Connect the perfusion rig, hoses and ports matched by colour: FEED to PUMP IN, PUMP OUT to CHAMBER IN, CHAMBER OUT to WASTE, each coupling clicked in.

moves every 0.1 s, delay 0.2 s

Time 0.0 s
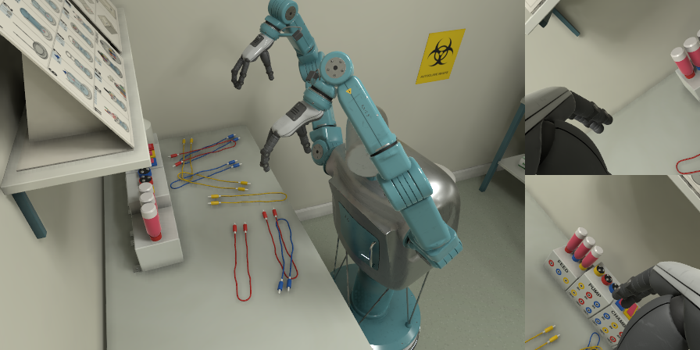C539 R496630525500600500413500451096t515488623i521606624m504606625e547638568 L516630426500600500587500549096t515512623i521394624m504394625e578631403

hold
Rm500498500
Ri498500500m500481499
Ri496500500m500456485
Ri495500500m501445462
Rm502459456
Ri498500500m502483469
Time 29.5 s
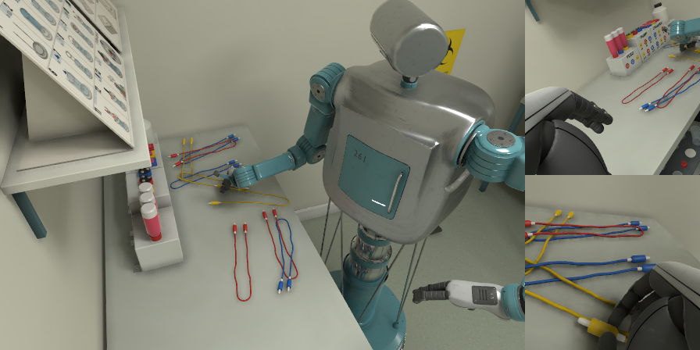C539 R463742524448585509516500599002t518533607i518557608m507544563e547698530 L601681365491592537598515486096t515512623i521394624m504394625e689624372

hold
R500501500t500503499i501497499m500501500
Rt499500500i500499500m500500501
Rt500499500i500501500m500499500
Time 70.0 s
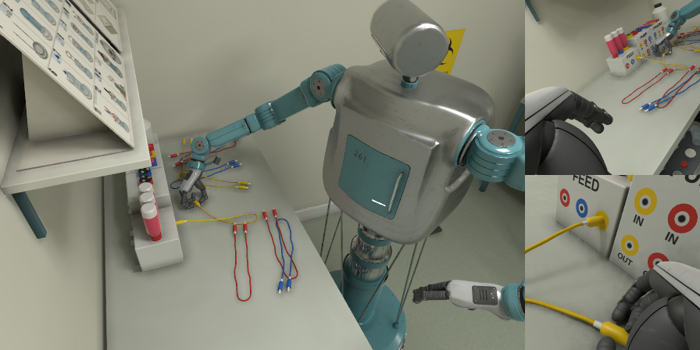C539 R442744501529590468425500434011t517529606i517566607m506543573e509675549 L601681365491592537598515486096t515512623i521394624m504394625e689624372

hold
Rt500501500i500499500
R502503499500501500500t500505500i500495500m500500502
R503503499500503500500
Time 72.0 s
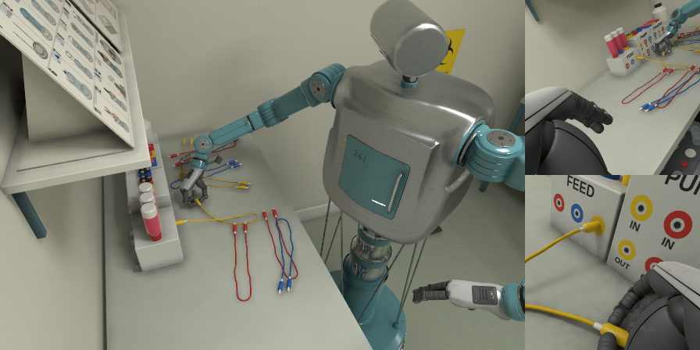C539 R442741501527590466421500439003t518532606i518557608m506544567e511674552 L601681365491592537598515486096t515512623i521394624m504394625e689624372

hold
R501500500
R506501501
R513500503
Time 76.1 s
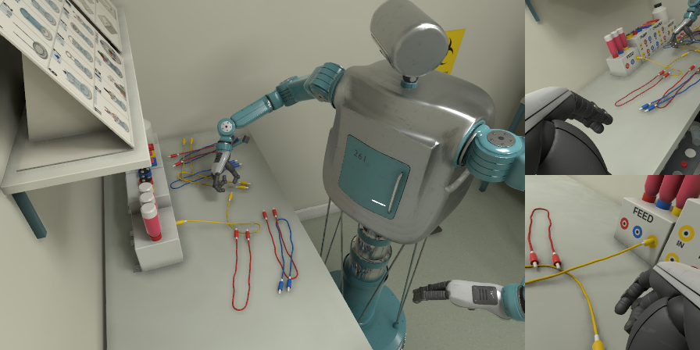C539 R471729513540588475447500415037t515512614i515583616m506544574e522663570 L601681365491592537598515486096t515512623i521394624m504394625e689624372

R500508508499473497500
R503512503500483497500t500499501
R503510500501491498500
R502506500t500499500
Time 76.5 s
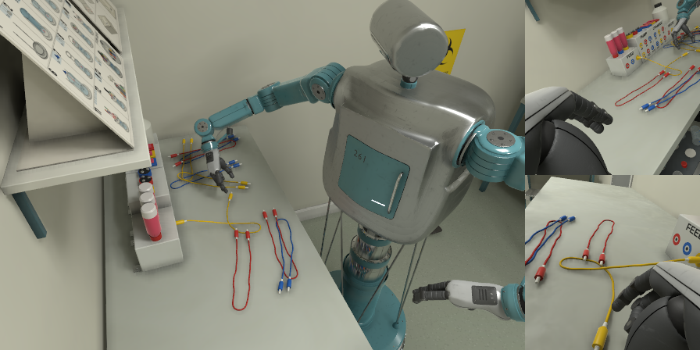C539 R470731518552585493487499401046t515505623i515589624m506544574e508665559 L601681365491592537598515486096t515512623i521394624m504394625e689624372

hold
hold
hold
R507507500
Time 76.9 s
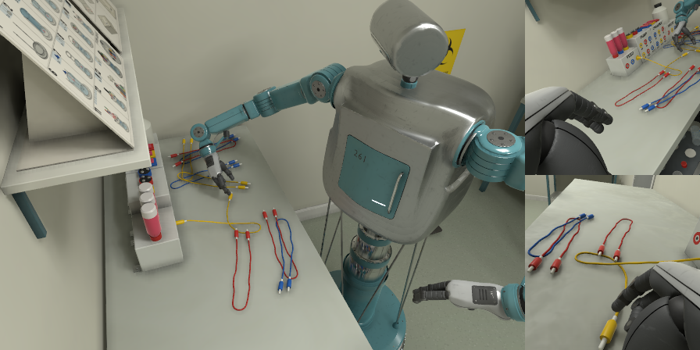C539 R471733519553585496492500400047t515504623i515589624m506544574e507666557 L601681365491592537598515486096t515512623i521394624m504394625e689624372

R514514500500501500500
R517516500
R516514499
R512511499
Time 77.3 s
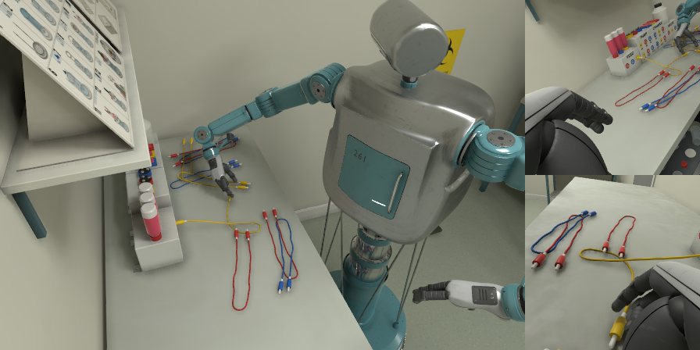C539 R475736519553584496491500400047t515504623i515589624m506544574e509667558 L601681365491592537598515486096t515512623i521394624m504394625e689624372

R507507499
R503503500
hold
Rt499500500
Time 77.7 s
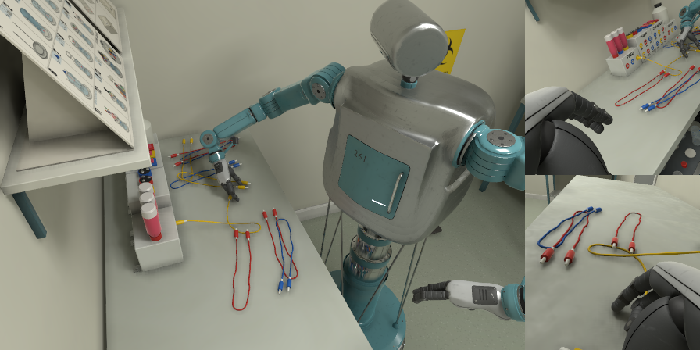C539 R479740518553585495491500400047t516504623i515589624m506544574e513669560 L601681365491592537598515486096t515512623i521394624m504394625e689624372

R501502500500500500500
hold
R501502502
R502502506t498500500
R502502511t498500500
R502501514
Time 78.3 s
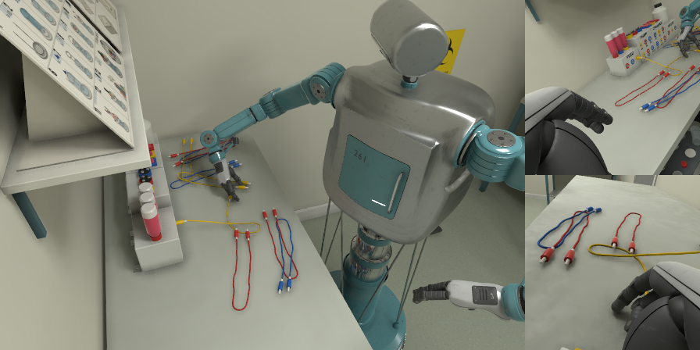C539 R479740518553585495491500400047t516505623i515590624m506544574e513668560 L601681365491592537598515486096t515512623i521394624m504394625e689624372

R502501514i500499499
R502502512
R501502509t497498500
Ri500500501
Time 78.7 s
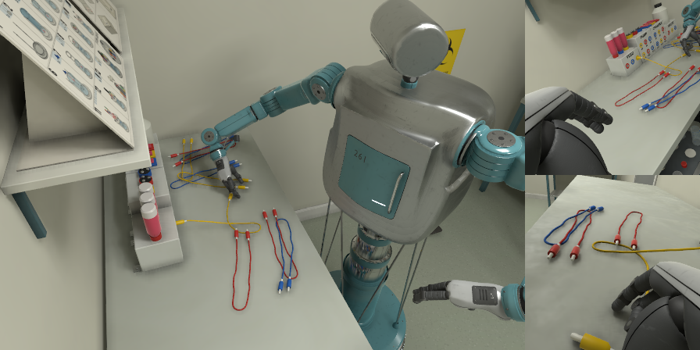C539 R479740523553585495491500400046t515506623i515589624m506544574e514667561 L601681365491592537598515486096t515512623i521394624m504394625e689624372

R500501503
Rt496497499
Rt495497499
Rt496497500
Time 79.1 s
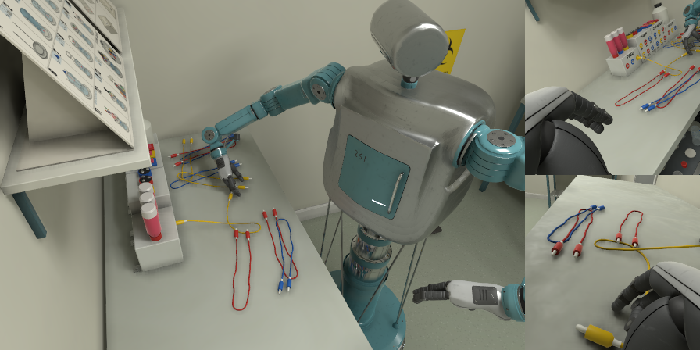C539 R479740525553585495491500400046t515506623i515589624m506544574e514667562 L601681365491592537598515486096t515512623i521394624m504394625e689624372

R501502501t500502497i500495493
R502505501t501507491i500490485
R503506500t502512485i501490485
R503506499t501513487i501491490
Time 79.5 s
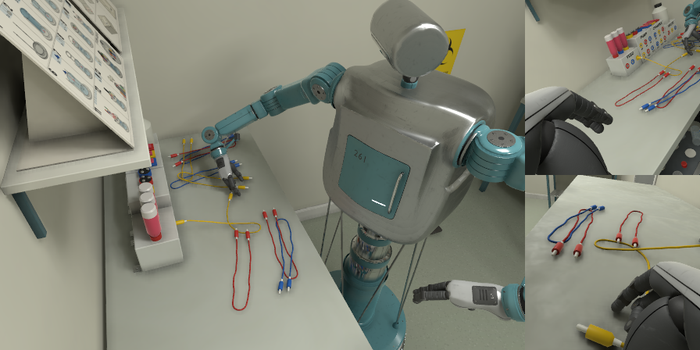C539 R480740525553585496491501400044t515505621i515585620m506544574e514667562 L601681365491592537598515486096t515512623i521394624m504394625e689624372

R502505499t501511492i501492497
R502505500t500509497i501492497m500500499
R502504500t500500499i500499500m500500501
R502504500t500501500i500499501
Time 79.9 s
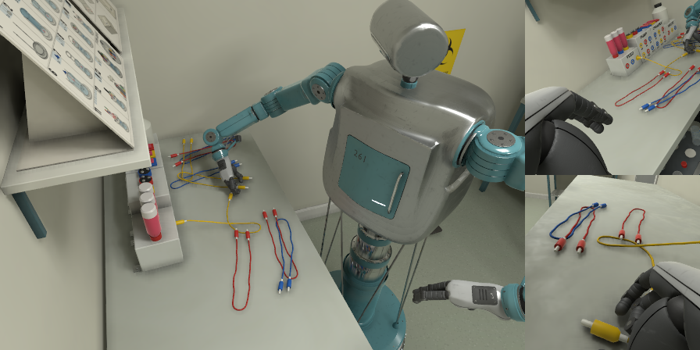C539 R481743525553585495491500400022t516521607i517572608m506544574e515669561 L601681365491592537598515486096t515512623i521394624m504394625e689624372

R502504500i500500501m500500501
Rt500502500
Rt501510497i502489496m500500498
Rt501519493i503481491m500500497
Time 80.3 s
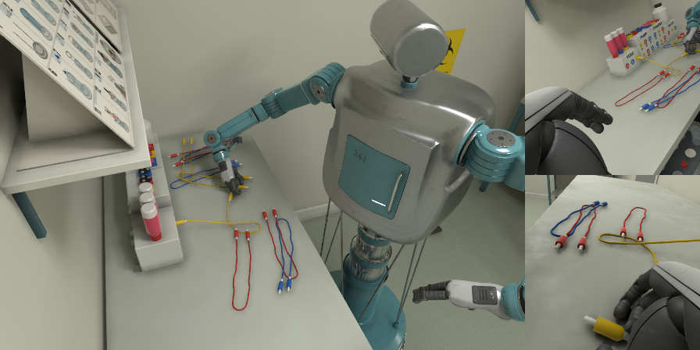C539 R481744525553585495491500400020t517522606i517570608m506544575e515669560 L601681365491592537598515486096t515512623i521394624m504394625e689624372

Rt500499501i500502501m500500501
Ri498510504m500500502
Rt500489504i498513505
Rt499493502i499505502m500500501
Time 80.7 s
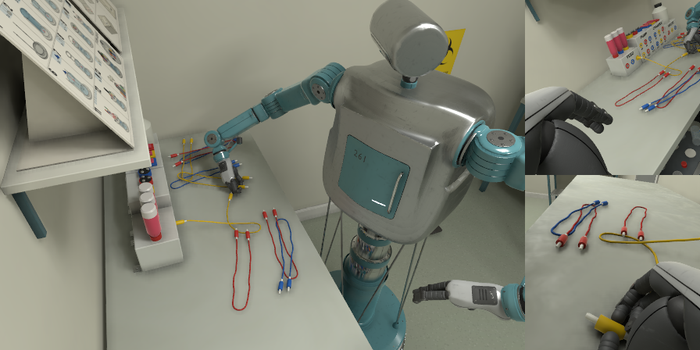C539 R482744525553585495491500400004t517533603i519559603m506544572e515669560 L601681365491592537598515486096t515512623i521394624m504394625e689624372

Ri500503501m500500501
hold
R500500500m500500499
Rt498498500i499501500m500500499
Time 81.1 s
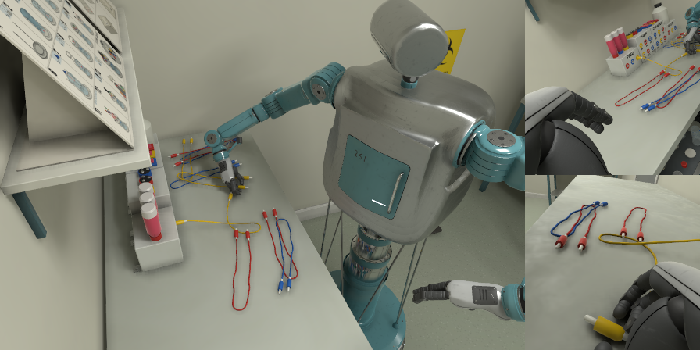C539 R482744525553585495491500400019t518523607i517570608m506543575e515669561 L601681365491592537598515486096t515512623i521394624m504394625e689624372

hold
Rt499499500i499500500
Rt499500500
hold
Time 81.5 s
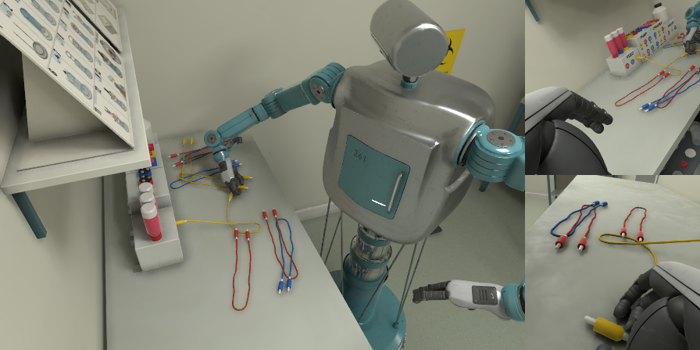C539 R482744525553585495491500400021t517522607i517571608m506544574e515669561 L601681365491592537598515486096t515512623i521394624m504394625e689624372

Rt500501500
Ri500499500
Rt500502500
hold
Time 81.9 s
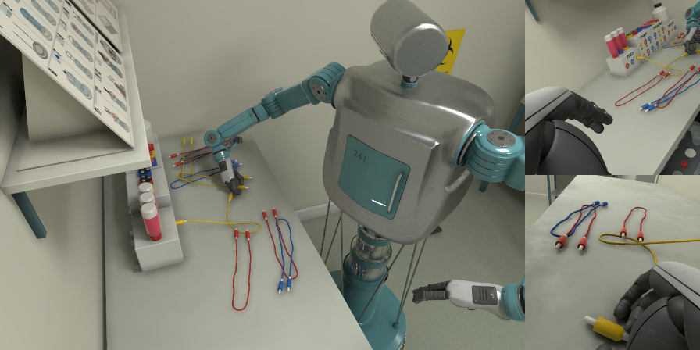C539 R482744525553585495491500400020t517522606i517571608m506543574e515669561 L601681365491592537598515486096t515512623i521394624m504394625e689624372

hold
R499501500500501500500
R498501501500502500500
R498501501499503500500
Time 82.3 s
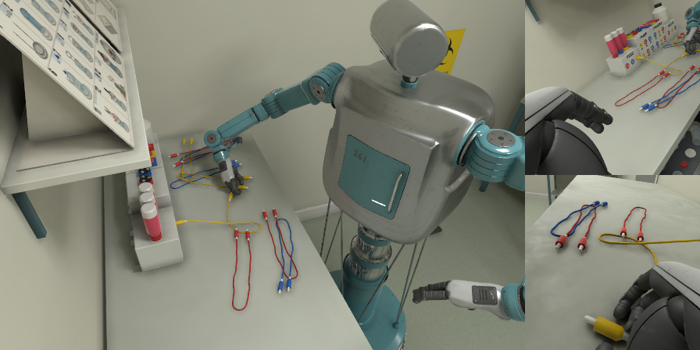C539 R482744525553585495491500400019t517523606i517570608m506543574e515669561 L601681365491592537598515486096t515512623i521394624m504394625e689624372

R498502501499503500500t499501500
R499502501
hold
hold
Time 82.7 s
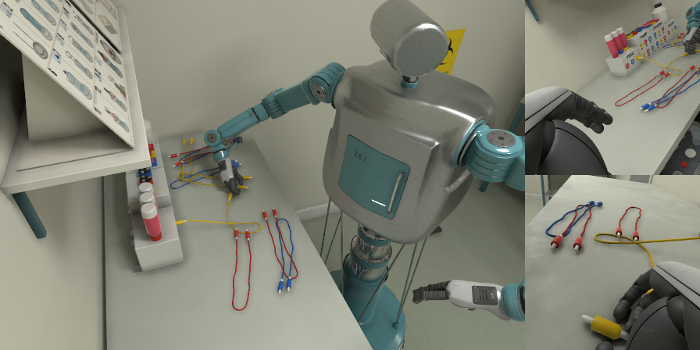C539 R481744525553585493487499401017t518524606i517570607m506543574e515669561 L601681365491592537598515486096t515512623i521394624m504394625e689624372

hold
Rt498499500
hold
hold
hold
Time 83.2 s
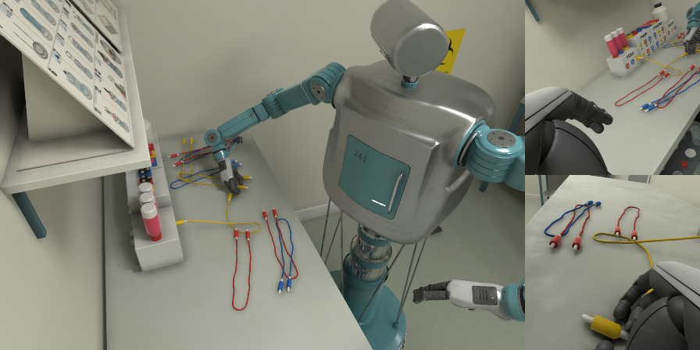C539 R481744525553585492487499401017t517525606i517570607m506543574e515669561 L601681365491592537598515486096t515512623i521394624m504394625e689624372

R500498500t498498501
R500492500i500500501
R500485500500500500500
R500481500t501500500
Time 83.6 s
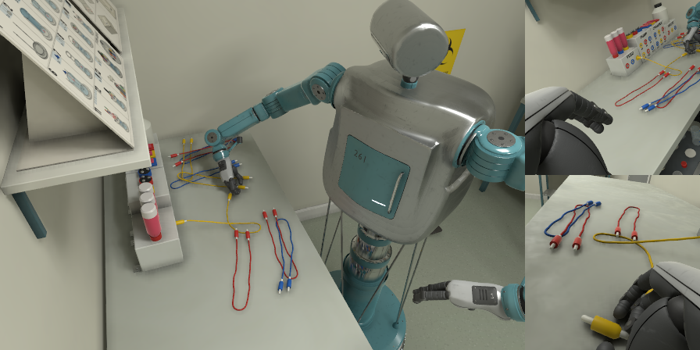C539 R481743525553585492487499401019t516523607i517570608m506544574e516669562 L601681365491592537598515486096t515512623i521394624m504394625e689624372

R500484500t501501500
hold
R500498500
hold
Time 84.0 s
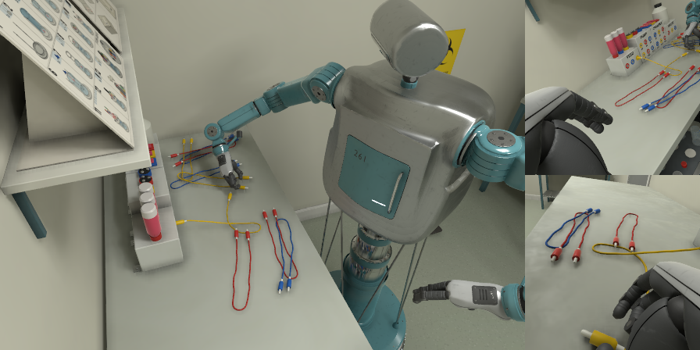C539 R481737525552585493487500401018t516523607i517570608m506543574e517665565 L601681365491592537598515486096t515512623i521394624m504394625e689624372

R500500500
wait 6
R500495500500501500500t501502500i501497500
R500490500500503501500t500501499i500498499
R500485500501510504500t501505499i501495498m500500499
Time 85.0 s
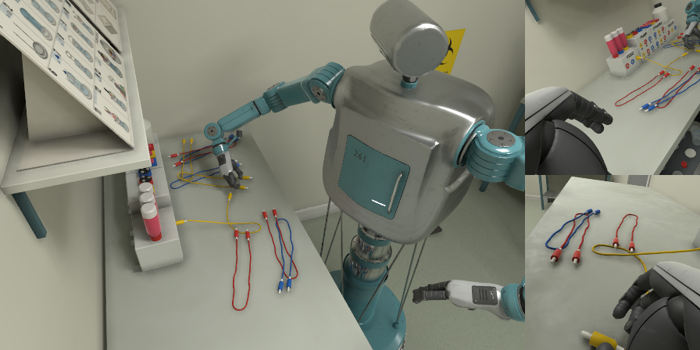C539 R481737525553585493487500401018t516524607i517570608m506544574e517665565 L601681365491592537598515486096t515512623i521394624m504394625e689624372

R501483500502519506500t501504500i500497500m500500501
R502486501503528509500t500502499i500497499m500500499
R501491501505534511500t500499500i500500501m500500501
R502494502507537511500t500500499i500498500
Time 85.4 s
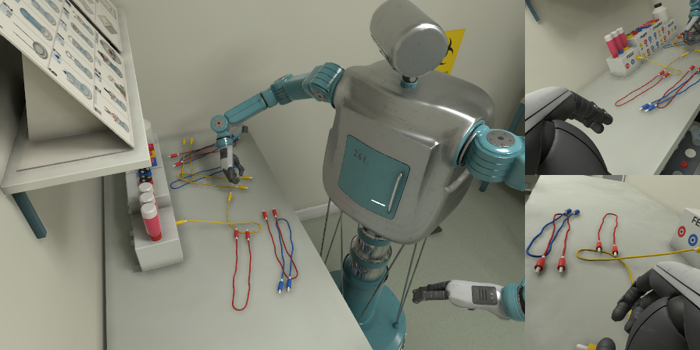C539 R480730525542589483462500407011t517528606i518565607m506543574e529660575 L601681365491592537598515486096t515512623i521394624m504394625e689624372

R502496501508537510500t501505499i501494498m500500498e558503507
R501497500509536509500t500500501i500499499m500501500e554512498
R501497499510534508500t500500501i500502501m500500501e549520489
R501498499511534506500e548536473
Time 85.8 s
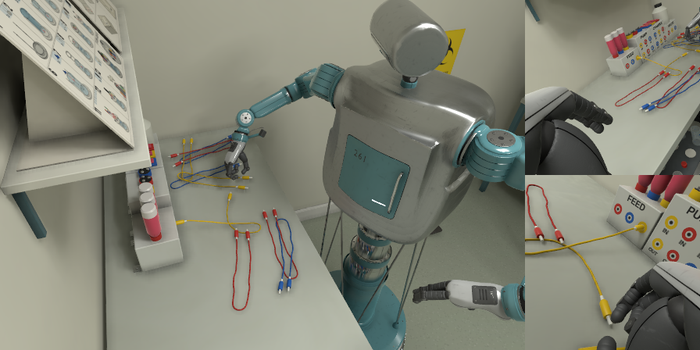C539 R480729526518596478421501439008t518530605i518562606m506544573e552660579 L601681365491592537598515486096t515512623i521394624m504394625e689624372

R500499499511536505500
R500500500513537503500
R500501500514538501500e517544450
R500502500514539499500e499536458
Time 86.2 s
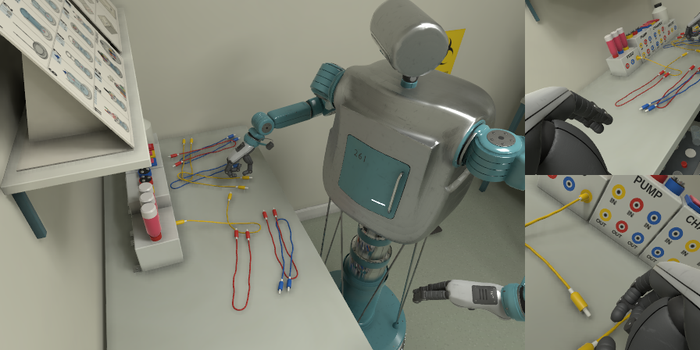C539 R480728526503599487402500479010t517529606i518565608m506543575e566672569 L601681365491592537598515486096t515512623i521394624m504394625e689624372

R501503500514538498500e482528469
R500503500515538496500e471528467
R500502500514538494500e464528460
R500502499512538491500e458523459
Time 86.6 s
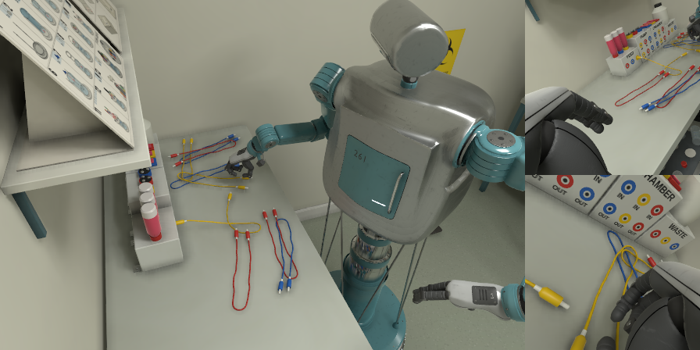C539 R480729526503600507408500540010t517529606i518565608m506543575e565690548 L601681365491592537598515486096t515512623i521394624m504394625e689624372

R500503500511538490500
R498502501510539489500e461518438
R498502501509539488500e468514409
R500504499506538486500e466502401
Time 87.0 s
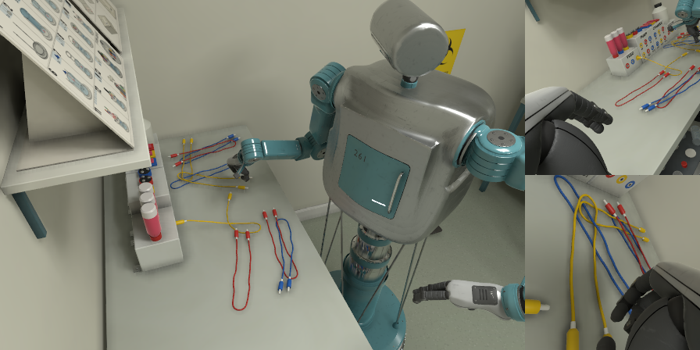C539 R481729527522596515444500583010t517529606i518565608m506543575e549699528 L601681365491593537598515486096t515512623i521394624m504394625e689624372

R502506498504537484500e458488414
R503510498502534485500e456481440
R504515498501529488500e461481463
R504517499501520491500e473486482
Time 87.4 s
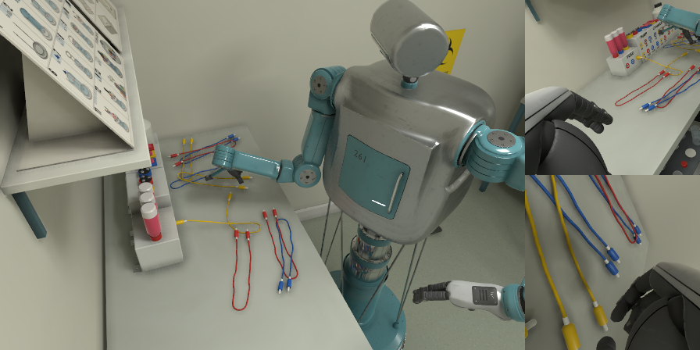C539 R482731526546589501495501600010t517529606i518565608m506543575e534696493 L601681365491592537598515486096t515512623i521394624m504394625e689624372

R504515499500511495500
R502509500
R501504500500501500500
hold
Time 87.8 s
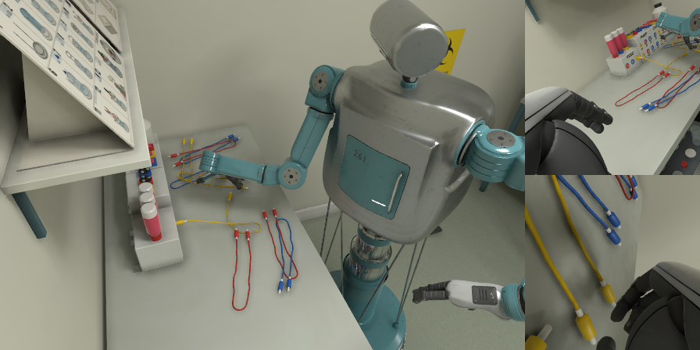C539 R484737525552585492515500599010t517529606i518565608m506543575e526693489 L601681365491592537598515486096t515512623i521394624m504394625e689624372

R500500500
hold
R499501500
R497506500500501500500
R496511499e495500506
R495513499e496501509
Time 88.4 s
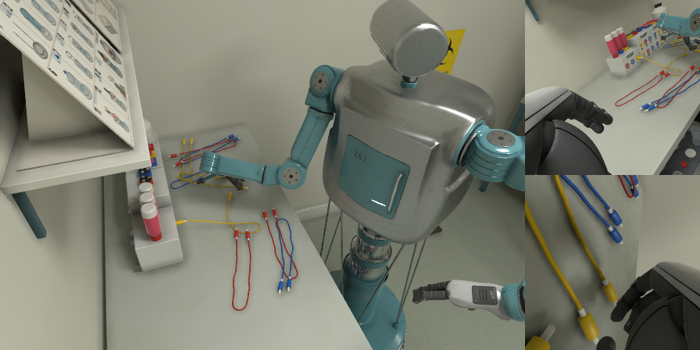C539 R484738525552585492515500599010t517529606i518565608m506543575e526693489 L601681365491592537598515486096t515512623i521394624m504394625e689624372

R496512500e496501508
R496508501
R498506501
hold
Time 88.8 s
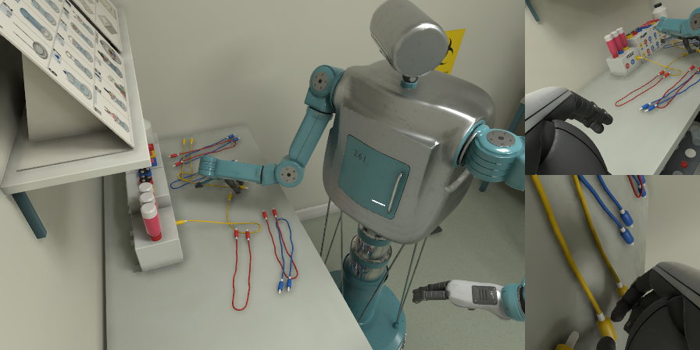C539 R482742525553585492516500599010t517529606i518565608m506543575e524693492 L601681365491592537598515486096t515512623i521394624m504394625e689624372

hold
hold
R499501500t500503500i500497500
Rt500505500i500495500
R499501499
